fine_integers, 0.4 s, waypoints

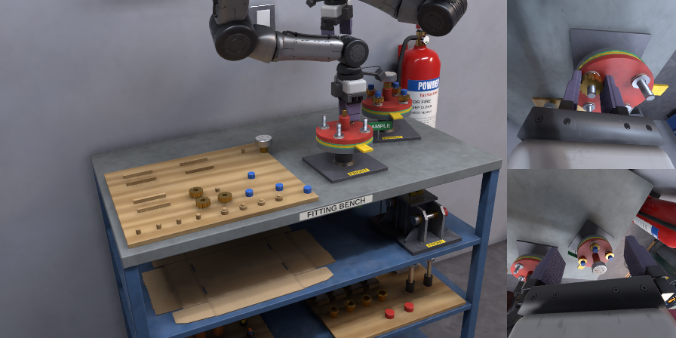R 417 -243 292, 10 -13 -99, 43 -89 16, 94. L 176 -119 130, 0 0 -100, -98 19 0, 32. Base. Camera -942 685 609, 83 -37 -42, -44 -90 -6
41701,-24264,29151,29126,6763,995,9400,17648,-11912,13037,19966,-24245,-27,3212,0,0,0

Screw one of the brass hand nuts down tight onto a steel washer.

41684,-24265,29156,29131,6765,995,9400,17572,-11984,13042,8422,-30264,-29,2013,0,-7,-1
